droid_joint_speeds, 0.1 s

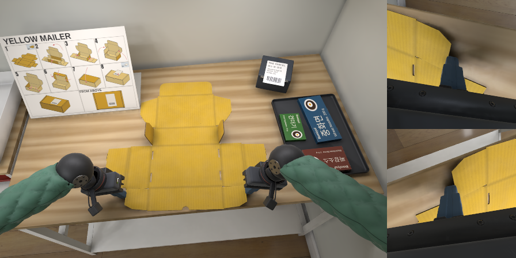R joints -2 68 -31 99 78 -55 24, 536 -539 20, 6 31 -95, 19 93 32, 0. L joints 38 17 -73 90 51 -73 53, 617 -148 18, -6 -30 -95, 19 93 -31, 0. Torso joints 930. Base. Camera 298 -343 832, 52 -8 -85, -22 -97 -4

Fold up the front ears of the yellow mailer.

[-0.01, 0.01, 0.01, -0.01, 0.04, 0.02, -0.03, 1.00, -0.01, 0.01, 0.02, 0.01, 0.02, 0.04, -0.02, 1.00, 0.001, 0.000, 0.000, 0.00]
